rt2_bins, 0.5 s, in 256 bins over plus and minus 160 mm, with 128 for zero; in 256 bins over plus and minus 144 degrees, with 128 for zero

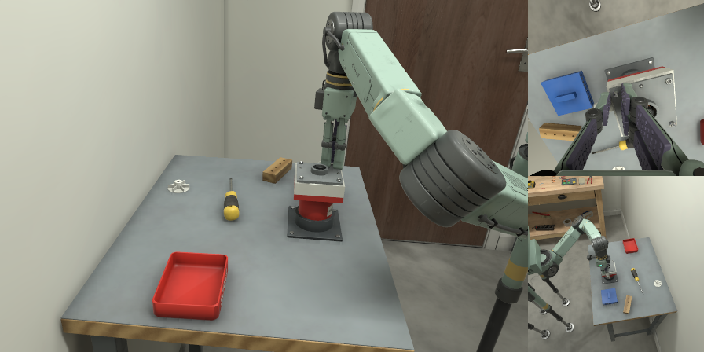R 574 -170 139, 0 1 -100, 41 91 0, 15. Base. Camera 804 616 473, -10 -90 -43, -99 9 4

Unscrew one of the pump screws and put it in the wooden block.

0 125 125 128 128 128 87 238 128 128 128
